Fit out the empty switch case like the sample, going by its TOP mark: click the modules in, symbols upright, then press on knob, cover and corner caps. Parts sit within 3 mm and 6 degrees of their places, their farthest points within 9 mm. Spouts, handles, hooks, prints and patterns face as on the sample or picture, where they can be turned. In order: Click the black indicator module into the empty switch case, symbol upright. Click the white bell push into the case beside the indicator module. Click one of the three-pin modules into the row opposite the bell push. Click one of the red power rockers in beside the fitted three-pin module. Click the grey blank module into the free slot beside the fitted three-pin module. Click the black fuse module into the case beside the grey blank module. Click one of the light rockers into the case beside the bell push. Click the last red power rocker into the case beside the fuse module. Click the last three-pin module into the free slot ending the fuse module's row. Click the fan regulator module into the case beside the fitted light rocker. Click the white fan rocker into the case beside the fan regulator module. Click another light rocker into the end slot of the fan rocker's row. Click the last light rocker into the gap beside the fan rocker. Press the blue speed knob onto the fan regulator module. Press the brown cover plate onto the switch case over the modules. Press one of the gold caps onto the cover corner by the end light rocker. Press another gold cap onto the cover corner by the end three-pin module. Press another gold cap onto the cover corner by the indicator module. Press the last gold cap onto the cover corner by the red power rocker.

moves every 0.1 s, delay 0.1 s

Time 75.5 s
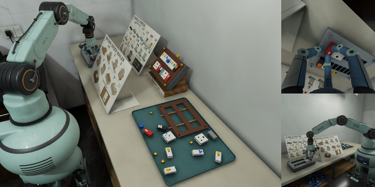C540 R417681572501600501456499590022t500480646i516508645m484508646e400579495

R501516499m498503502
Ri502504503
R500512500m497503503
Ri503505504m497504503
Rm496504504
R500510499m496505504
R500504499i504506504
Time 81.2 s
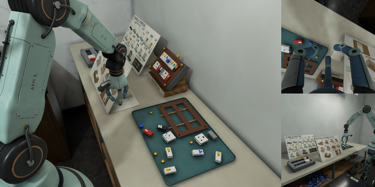C540 R478658430500600501473499596035t500474646i522513647m478513647e441534377

R558510484501531499500
R558510485502533500500
R556510486502534500500
R554509486501535500500
R553509486501535500500
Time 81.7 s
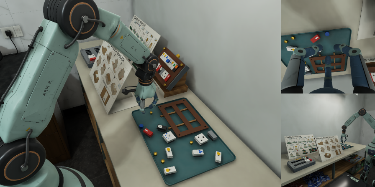C540 R508664422500600503533497594035t500474646i522513647m478513647e458541376

R552509486502534500500
R552510486502534500500
R553510486502534500500
R555510486502534500500
R557510486502535501500
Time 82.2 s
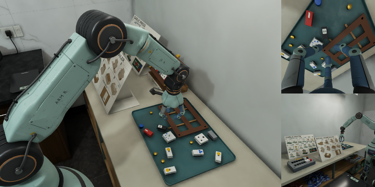C540 R538669414502600506584495554035t500474646i522513647m478513647e475552374

R557511486502533501500
R558512486502530501500
R559512486502526501500
R557512486502522500500
R550512488501515500500
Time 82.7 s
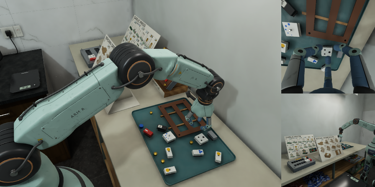C540 R569675405502600508600498501035t500474646i522513647m478513647e493572369

R540511491500507500500
R528509495500503499500
R519507497
R509503500
R503501500
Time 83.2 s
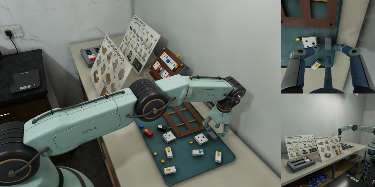C540 R585680401503600508599498490035t500474646i522513647m478513647e504600364

hold
hold
hold
R500503501
R500507501
R500512501500499500500
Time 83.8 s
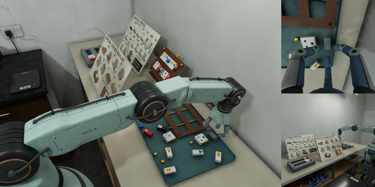C540 R585681401503600508599498490035t500474646i522513647m478513647e504601364

R500515500
R500515500
R500513500
R501510501
R501506501
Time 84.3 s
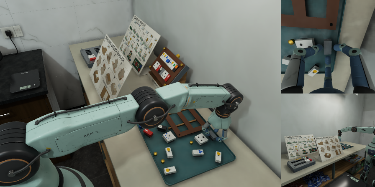C540 R585688402503600508600498491035t500474646i522513647m478513647e505607364

R500503500
hold
hold
Rt500505500i495497500m505497500
hold
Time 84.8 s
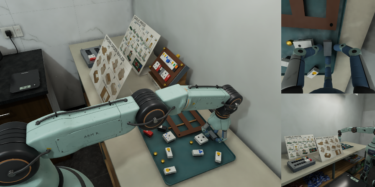C540 R586689402503600508600498491035t500474646i522513647m478512647e505609364

Rt500505500i495497500m505497500
Rt500505500i495497500m505497500
Rt500503500i498499499m501499499
Rt500504498i493496497m507496497
Rt500508496i488493493m513493493
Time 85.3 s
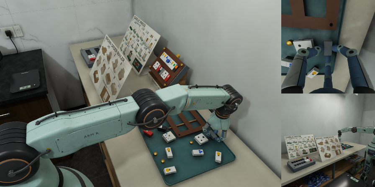C540 R586689402503600508600498491024t500480647i518510647m483510647e505609364

Rt500512494i484490491m517490491
Rm516491491
Rt500512494
Ri484491491
Rt500512494m515491491
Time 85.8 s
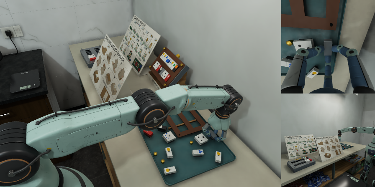C540 R586689402503600508600498491021t500481646i516509646m485509646e505609364

hold
R500498500t500512494i484490491m516491491
R500492500
R498483501
R490474508500499500500
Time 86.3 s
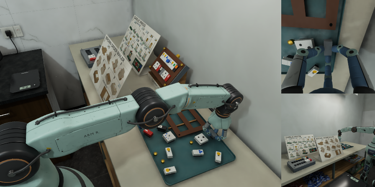C540 R586687402503600508600497491021t500481646i516509646m485509646e505608364

R479469517500497500500
R465474529500494500500
R456482538500492500500
R451488543499490500500
R452491543499489500500
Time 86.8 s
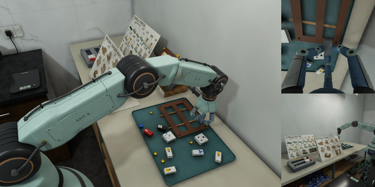C540 R570675416503600508600497501021t500481646i516509646m485509646e497583371

R453492544499488501500
R452492545499488501500
R452493545499488501500
R452493545500488501500
R453494545500489501500
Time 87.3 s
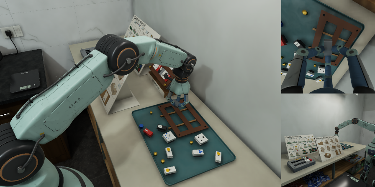C540 R544670440501600507597497523021t500481646i516509646m485509646e482572384

R454494544500491500500
R459494540500494500500
R465496533500496501500
R475498523
R485498515
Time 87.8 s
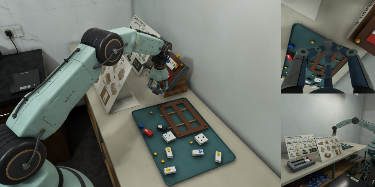C540 R522668462500600506594498535021t500481646i516509646m485509646e471572395

R494499507
R498500502
hold
hold
B501500500
Ri484489491m515490491 B505500500
